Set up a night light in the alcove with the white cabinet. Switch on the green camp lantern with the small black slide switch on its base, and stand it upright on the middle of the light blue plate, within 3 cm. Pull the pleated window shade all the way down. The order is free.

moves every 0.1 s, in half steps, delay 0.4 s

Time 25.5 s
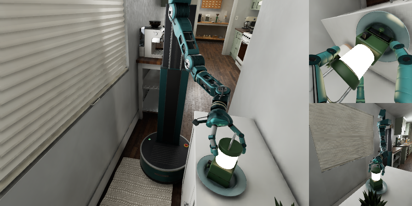C531 R573622364512570430576538552129t500432651i573542652m443533654e558571474

hold
hold
hold
hold
hold
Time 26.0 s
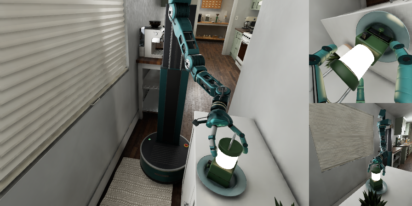C531 R573622364512571430576539552132t500431653i573542652m440535653e558571474

hold
R494494523t500488500i497498500m490506500
R490486549t500487500i501500500m487508499
R488476568m490506499
R486464573t500495500
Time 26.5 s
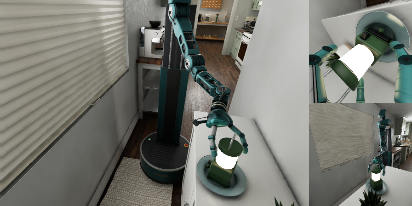C531 R573622364512571430576539552132t500431653i573542652m440535653e558571474

R486456575t500497500
R487454571
R490462556
R494474538
R496486518
